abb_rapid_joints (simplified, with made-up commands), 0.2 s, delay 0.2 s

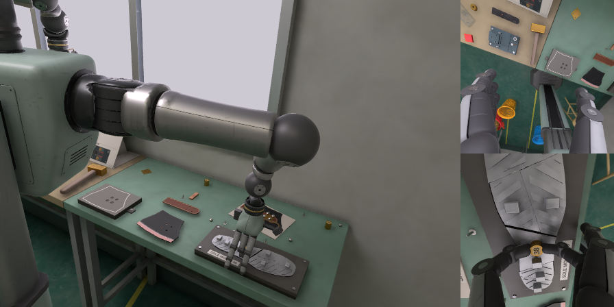R joints 82 98 -116 113 -62 -9 -62, 253 -518 28, -9 3 -100, -96 27 10, 15, tips 0 -18 129, 23 77 145, 0 14 130, -23 89 140. L joints 145 36 -123 118 -72 39 -105, 446 190 395, 0 0 -100, 0 -100 0, 126, tips 0 76 145, 23 -74 147, 0 -74 147, -23 -74 147. Torso joints 788. Base. Camera -495 -558 701, 90 14 -42, 19 -98 8
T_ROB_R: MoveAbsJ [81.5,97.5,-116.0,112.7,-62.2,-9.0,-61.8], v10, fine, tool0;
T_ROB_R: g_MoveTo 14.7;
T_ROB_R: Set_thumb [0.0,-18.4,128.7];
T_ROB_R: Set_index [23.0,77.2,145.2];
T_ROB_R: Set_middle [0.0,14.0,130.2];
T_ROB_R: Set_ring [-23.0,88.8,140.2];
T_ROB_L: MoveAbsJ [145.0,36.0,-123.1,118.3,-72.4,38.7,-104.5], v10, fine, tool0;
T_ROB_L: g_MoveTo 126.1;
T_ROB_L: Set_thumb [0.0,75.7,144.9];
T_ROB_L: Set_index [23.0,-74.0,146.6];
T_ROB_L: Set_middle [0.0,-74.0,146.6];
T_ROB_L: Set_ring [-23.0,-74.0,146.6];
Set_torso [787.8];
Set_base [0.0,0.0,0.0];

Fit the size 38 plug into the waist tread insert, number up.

T_ROB_R: MoveAbsJ [81.5,97.3,-116.1,112.5,-62.2,-8.9,-61.8], v10, fine, tool0;
T_ROB_R: g_MoveTo 16.2;
T_ROB_R: Set_thumb [0.0,-19.4,128.7];
T_ROB_R: Set_index [23.0,78.1,145.1];
T_ROB_R: Set_middle [0.0,15.2,130.7];
T_ROB_R: Set_ring [-23.0,89.1,140.2];
